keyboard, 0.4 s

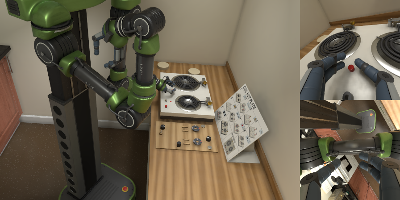R -129 452 796, -40 88 24, 75 47 -47, 40, tips 0 -29 145, 12 28 146, -12 28 146. L 235 1080 1535, 79 41 44, 32 34 -89, 20, tips 0 19 145, 12 -18 146, -12 -18 147. Base. Camera 2049, 4 62 79, 100 -6 0

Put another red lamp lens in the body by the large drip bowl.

L> r6 k16 q12 j19
